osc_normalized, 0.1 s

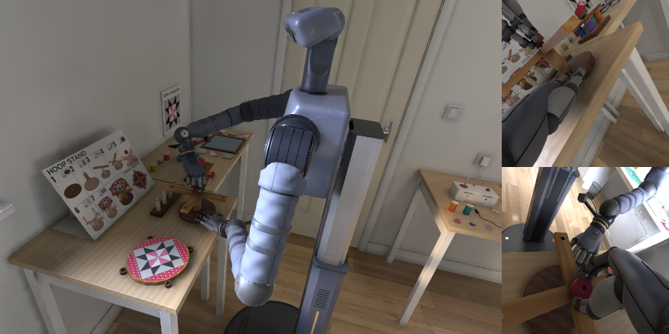R 446 -120 977, 0 0 -100, -75 66 0, 30, tips 15 21 124, 24 65 125, 6 67 125, -10 40 61, -21 39 56. L 332 -36 826, 24 -19 -95, -73 61 -31, 31, tips 56 -104 74, 27 -145 95, 4 -153 102, -18 -145 97, -40 -124 84. Base. Camera 23 831 1650, 19 -86 -48, -96 -26 8

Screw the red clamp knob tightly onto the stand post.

[-0.001, 0.002, 0.001, -0.003, 0.001, -0.310, 0.69, 0.000, 0.009, -0.004, 0.000, -0.006, -0.002, 0.001, -0.006, -0.001, 0.000, 0.000, -0.011, -0.001, 0.001, -0.007, 0.000, 0.000, 0.000, 0.000, 0.000, 0.000, 0.67, 0.000, 0.000, 0.000, 0.000, 0.000, 0.000, 0.000, 0.000, 0.000, 0.000, 0.000, 0.000, 0.000, 0.000, 0.000, 0.000, 0.000, 0.000]
